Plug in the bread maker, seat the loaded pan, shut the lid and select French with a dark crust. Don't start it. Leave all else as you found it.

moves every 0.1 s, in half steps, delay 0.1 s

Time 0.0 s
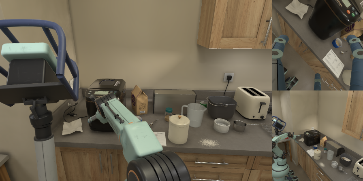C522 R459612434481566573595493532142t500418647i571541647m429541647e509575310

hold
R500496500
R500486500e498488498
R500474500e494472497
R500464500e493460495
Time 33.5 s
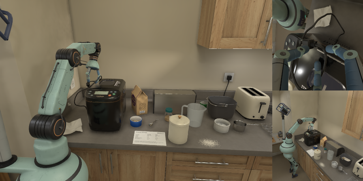C522 R417597538492590457521544587046t500469646i527515647m473516647e405543480

R520492503504482499500m500500499
R522496503502480498500
R522500503500478500500m500500499
R522500503500480500500i499500499
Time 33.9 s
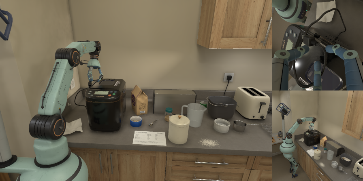C522 R421596539499591458509542590046t500469646i527515647m473515646e405543480

R520500503500480500500
R520500503500480498500i500501500
R520500503500480498500
R520500503500480500500
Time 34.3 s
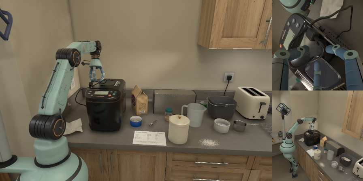C522 R426596539505591459495542591046t500469646i527516646m473515646e405544480

R522504503498480500500
R522506503496482499500
R520508501494484497500m500500501
R518510498492488497500
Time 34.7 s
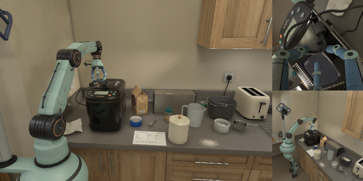C522 R431597540511590457483544588046t500469646i527516647m473515646e406545481

R512508500
R504504501498498500500
hold
R500500500
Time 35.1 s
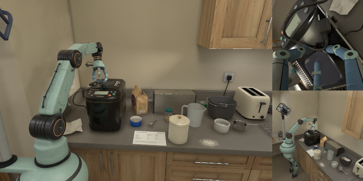C522 R433598539513589455481546587046t500469646i527516647m473515647e406546482

hold
hold
hold
R503488505506504503500
R505474507513510506500
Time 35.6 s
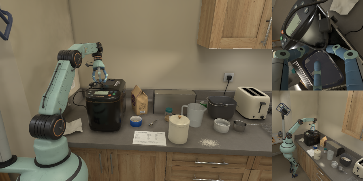C522 R433597540512589457482545587046t500469646i527516647m473515647e407546482

R500468498515520508500
R491472489511530508500
R484482486503534505500
R478494485496536501500
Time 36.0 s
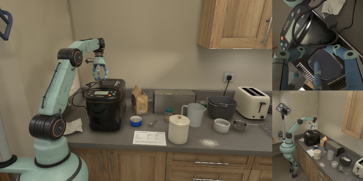C522 R431591539500593463497537593046t500469646i527516647m473515647e409543479

R476500483492538501500
R476502483492538501500
R476500481494536501500
R474500480494536501500
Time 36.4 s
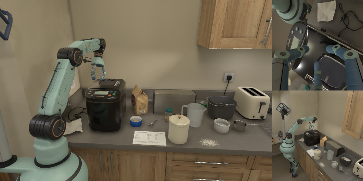C522 R425591535489591459523542588046t500469646i527516647m473515647e409542477

R474500482494536503500
R476502483492538503500
R480504483492536503500
R484510486492536503500
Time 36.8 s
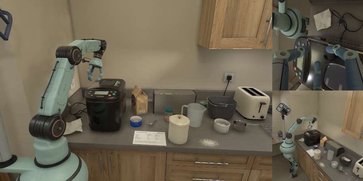C522 R420592531476588459545548576046t500469646i527516647m473515647e409539474

R489518492489532505500
R496526497489526509500
R502528500491518509500
R502524500493510507500
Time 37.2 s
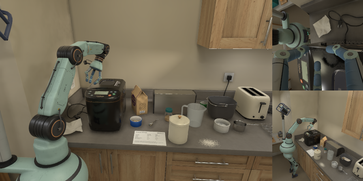C522 R418596530464583458556555562046t500469646i527516647m473515647e412540474

R500514500
hold
R500500500500500500500
hold
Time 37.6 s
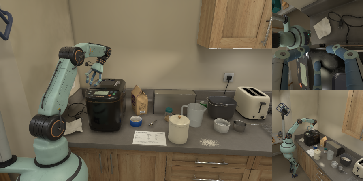C522 R418598530462582457556557560046t500469646i527516647m473515647e412541475

hold
R484484500509490495500
R467470502518480488500
R460468501522474487500
R461474503519470491500i501500500m499501500
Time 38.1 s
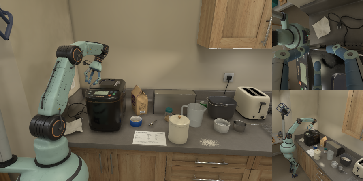C522 R414594530470587461553549569046t500469646i527516647m473515647e407537470

R463482505517468492500
R465490507515466496500t500499501
R463496507512464498500
R465500507508464499500t500498500i501501500m499501500
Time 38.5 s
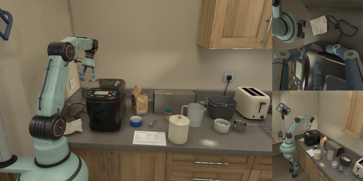C522 R406591532483593467535537586048t500468647i528516647m472516647e401533467

R467504508508466499500
R467504508508464499500t500498500i502501500m498501500
R465504505508464499500t500499500
R465504507508464499500t500499500i502501500
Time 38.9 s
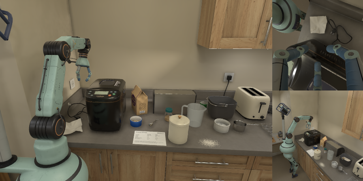C522 R399592533493595469511531594051t500466647i529517647m471517647e397532465

R467504508508464499500t500499500
R469506506508464499500t500499500
R471512506508464499500t500499500
R473516504506464501500t500499500i501500500m499501500
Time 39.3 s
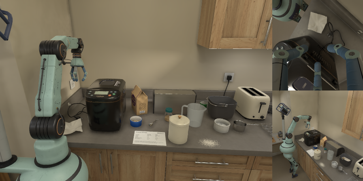C522 R392593535502597474485525596053t500465647i530518647m470517647e393531464

R475520505506464501500
R479522505506464501500
R481528504504464501500
R483532504502464500500t500499500
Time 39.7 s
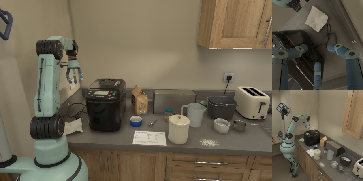C522 R387598536508598480459521589055t500465647i531518647m469518647e390531462

R486536502502464500500
R488542502502464500500
R492544501502464498500
R492546501500462500500
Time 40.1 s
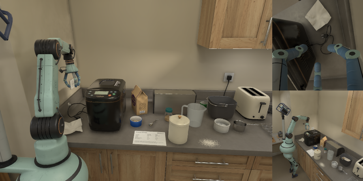C522 R385606537513598484437520575056t500464647i531518647m469518647e389530462

R492548501500462500500
R494548503500464500500
R494546501502464500500
R494548501502462500500
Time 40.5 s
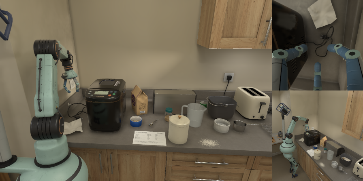C522 R383617537517598488419521555056t500464647i531518647m469518647e388531462

R492548501500464500500
R492548501500464500500
R494542501500466500500
R496532501500474500500
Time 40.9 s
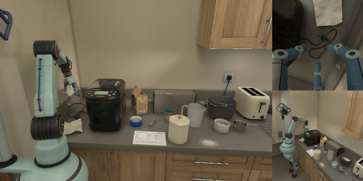C522 R382627537519598494407520531056t500464647i531518647m469518647e386532463

R498520500500484500500
hold
R500500500
hold
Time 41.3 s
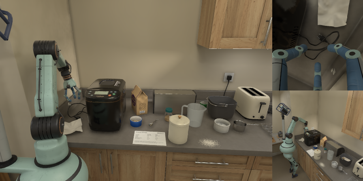C522 R381631538520598495404520521056t500464647i531518647m469518647e386532464

R502502498500502500500
R517514492500514500500
R532530486502524500500
R541542483500528500500
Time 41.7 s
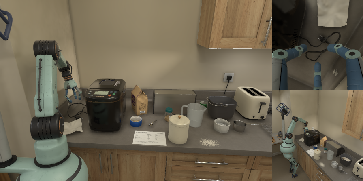C522 R385634536519598494407520530056t500464647i531518647m469518647e387532464

R539548483500528500500
R521560491500518500500
R506570497
R500576500
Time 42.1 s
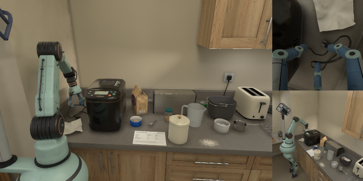C522 R390647534518598491412520542056t500464647i531518647m469518647e388535469

R500576500
R500576502
R496576501t500505500i496498500m503498500
R490566503500502498500t500507498i492496497m508495497
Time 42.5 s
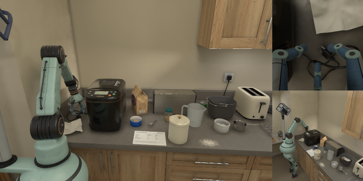C522 R390663534518598491412520542054t500464647i531517647m470517647e387541477

R483552506499504496500t500504500i497499500m502498500
R477534509497504494500t500508498i490494497m510495497
R473524506495504493500t500499501i502501501m496507504
R473520506495504493500m496515506
